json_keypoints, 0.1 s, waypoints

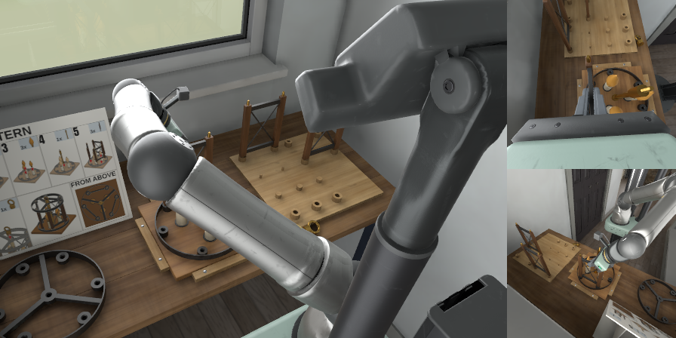R 608 42 974, 0 -57 -82, -100 -1 1, 8. Camera -203 416 1719, 60 -44 -67, -51 -85 10
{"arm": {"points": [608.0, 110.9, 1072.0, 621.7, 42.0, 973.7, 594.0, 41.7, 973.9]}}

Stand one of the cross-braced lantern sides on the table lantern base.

{"arm": {"points": [607.7, 110.7, 1068.5, 629.7, 41.9, 970.2, 585.9, 41.4, 970.5]}}
